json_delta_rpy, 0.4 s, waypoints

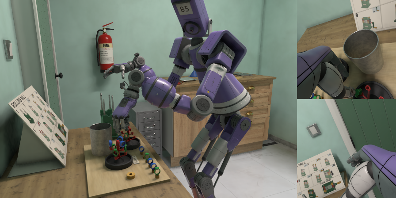R 528 -214 1079, 47 74 -49, 88 -45 16, 96, tips 15 -12 123, 21 106 124, 4 106 125, -13 107 122. L 569 256 900, -9 -10 -99, -78 -61 13, 15, tips 15 -25 125, 15 -67 126, 6 -44 74, -10 -40 66. Base. Camera 707 1115 1224, -28 -94 -22, -96 29 -3

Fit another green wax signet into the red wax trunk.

{"right": {"position": {"x": -0.7, "y": -0.3, "z": 0.3}, "thumb": {"thumb_x": -0.1, "thumb_y": 0.0, "thumb_z": 0.0}, "ring": {"ring_x": 0.0, "ring_y": -0.1, "ring_z": 0.0}}, "left": {"position": {"x": -19.2, "y": 39.1, "z": 27.4}, "rotation": {"roll": 7.4, "pitch": 0.1, "yaw": -15.9}, "thumb": {"thumb_x": 0.0, "thumb_y": 0.0, "thumb_z": -0.5}, "index": {"index_x": -0.1, "index_y": -0.6, "index_z": 0.0}, "ring": {"ring_x": 0.0, "ring_y": 0.0, "ring_z": 0.1}}, "base": {"forward": 0.0, "left": -0.1, "turn_left": 0.0}}
